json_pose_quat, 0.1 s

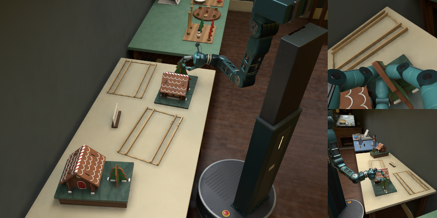R 565 35 142, 79 42 -45, -10 -63 -77, 8, tips 0 -13 150, 12 7 150, -9 5 148. Base. Camera -665 1169 1284, 58 -46 -68, -62 -78 0
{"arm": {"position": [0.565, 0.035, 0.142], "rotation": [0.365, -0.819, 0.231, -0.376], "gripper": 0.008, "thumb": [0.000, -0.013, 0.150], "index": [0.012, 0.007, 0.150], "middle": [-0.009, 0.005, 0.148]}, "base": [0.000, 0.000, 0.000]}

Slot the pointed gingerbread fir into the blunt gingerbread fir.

{"arm": {"position": [0.565, 0.035, 0.139], "gripper": 0.000, "thumb": [0.000, -0.010, 0.148], "index": [0.005, 0.002, 0.146], "middle": [-0.006, 0.003, 0.146]}}
